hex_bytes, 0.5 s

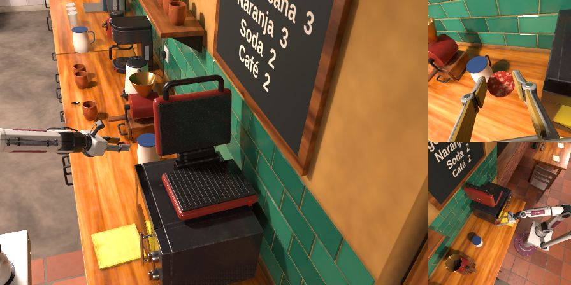R -296 1068 1384, 55 50 67, 75 5 -66, 49. Camera 1395, 4 60 80, 100 -7 0

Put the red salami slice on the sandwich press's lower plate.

90DD3E554676774856A8D
